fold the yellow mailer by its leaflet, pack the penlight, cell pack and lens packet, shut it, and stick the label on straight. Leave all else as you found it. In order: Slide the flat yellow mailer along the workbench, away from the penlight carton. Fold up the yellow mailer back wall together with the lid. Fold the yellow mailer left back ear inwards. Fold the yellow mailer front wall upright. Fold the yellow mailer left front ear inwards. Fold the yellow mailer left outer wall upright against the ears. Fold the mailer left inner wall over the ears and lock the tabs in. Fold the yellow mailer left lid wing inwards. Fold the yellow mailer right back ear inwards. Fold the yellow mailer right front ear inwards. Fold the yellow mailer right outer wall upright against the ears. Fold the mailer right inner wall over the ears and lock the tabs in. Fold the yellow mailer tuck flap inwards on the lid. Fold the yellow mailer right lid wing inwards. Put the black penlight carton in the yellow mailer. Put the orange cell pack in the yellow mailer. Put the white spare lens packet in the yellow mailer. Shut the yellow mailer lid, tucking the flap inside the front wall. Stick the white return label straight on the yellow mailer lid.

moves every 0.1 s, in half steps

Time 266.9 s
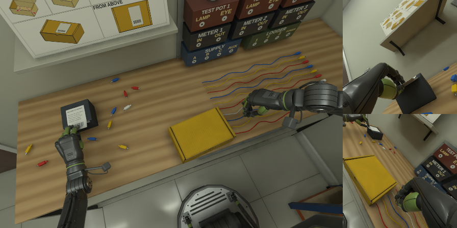C565 R567646317493599492426500568000t514543624i521553626m504552625r488551621l472553609e662616293 L400663309468549581518587454000t515457623i524446625m506446625r491460558l479460552e442622200

hold
Lt505470483r499499499l500499499
L502500496
L501490494
L503480493496500498500r500498499
L503472490
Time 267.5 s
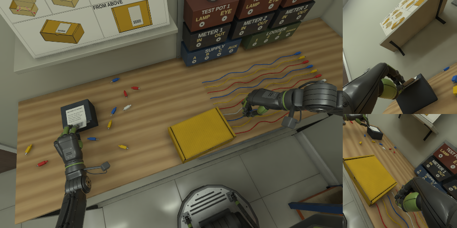C565 R566646317493599492426500568000t514543624i521553626m504552625r488551621l472553609e662616293 L400661309469551580519586453000t515456623i524447625m505447625r490458556l478459551e441621198

L505462489497500500500
L506452491497502500500
L504444492
L505444489500500500500
L514450478507500503500
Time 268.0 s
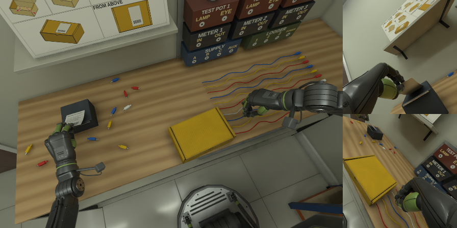C565 R567646317493599492426500568000t514543624i521553626m504552625r488551621l472553609e662616293 L400649306469552580519585451000t515456623i524447625m505447625r490457556l478459551e438614191

L530460459516500506500
L553472457520500508500
L582484474516498506500
L602494492511498505500e501504492
L608498500509498506500t504471484e502510503
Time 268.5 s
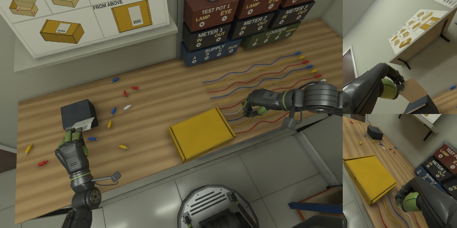C565 R567646317493599492426500568000t514543624i521553626m504552625r488551621l472553609e662616293 L418642299466540585515592463000t515456623i524447625m505447625r490457556l478459551e438612182

L609500501508500504500
L608500500508500501500
L606498498510500503500
L608498500508500504500
L608500500508498504500
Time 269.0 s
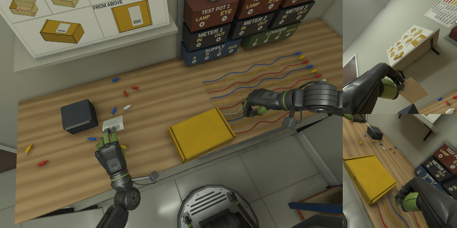C565 R567646317493599492426500568000t514543624i521553626m504552625r488551621l472553609e662616293 L447642299464532588512595470000t515456623i524447625m505447625r490457556l478459551e440620186

L608500500508498504500e518546536
L606498501507500503500e521546539
L606498501508500501500e529554541
L608500500510500503500t503472484i495519490e537560542
L606498498508500504500e543560543
